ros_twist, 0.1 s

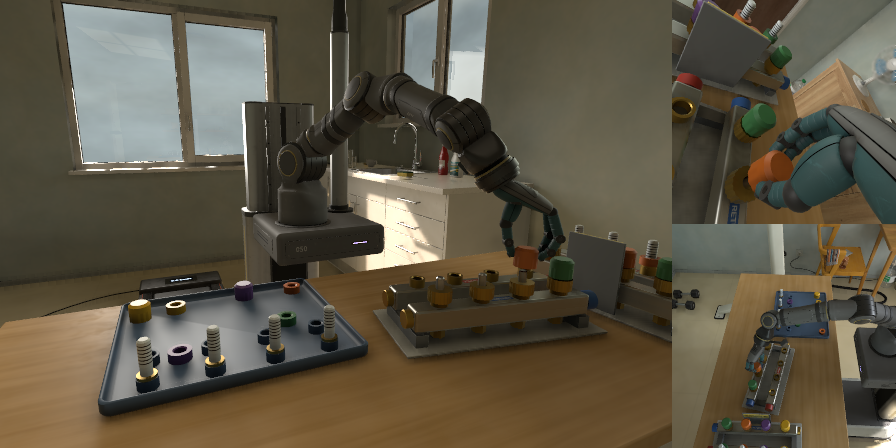R 626 174 137, 0 1 -100, 66 75 0, 27, tips 13 19 104, 21 57 105, 6 59 105. Base. Camera 1050 -328 307, -90 39 -21, 39 92 0

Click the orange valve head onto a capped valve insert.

twist: {linear: {x: 0.000, y: 0.000, z: 0.000}, angular: {x: 0.00, y: 0.00, z: 0.00}}
gripper: {position: 0.012}
thumb: {thumb_x: 0.000, thumb_y: 0.000, thumb_z: 0.000}
index: {index_x: 0.000, index_y: 0.000, index_z: 0.000}
middle: {middle_x: 0.000, middle_y: 0.000, middle_z: 0.000}
cmd_vel: {linear: {x: 0.000, y: 0.000}, angular: {z: 0.00}}
